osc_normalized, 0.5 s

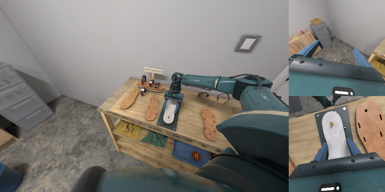R 416 -372 850, -29 31 -90, 73 68 0, 61. L 400 417 1234, 95 11 -29, -1 -92 -39, 110. Base. Head -26 40. Camera 106 -37 1323, 69 -33 -64, -43 -90 0

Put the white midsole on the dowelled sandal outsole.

[0.001, -0.001, -0.037, 0.003, 0.004, 0.001, -0.32, 0.000, 0.000, 0.000, 0.000, 0.000, 0.000, -1.00, 0.000, 0.000, 0.000, 0.000, 0.000]
